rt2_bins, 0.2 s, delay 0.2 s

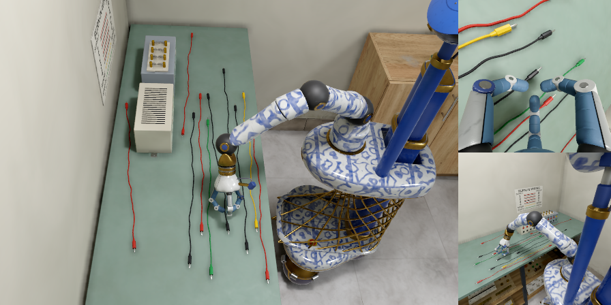R 516 381 57, -11 52 -85, 77 58 26, 22, tips 0 -20 133, 16 10 133, -17 10 133. Base. Camera 564 1251 1397, -2 -65 -76, -100 -5 7

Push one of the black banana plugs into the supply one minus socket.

0 127 132 114 129 128 125 226 128 128 128 128 128 128 128 128 128 128 128 128
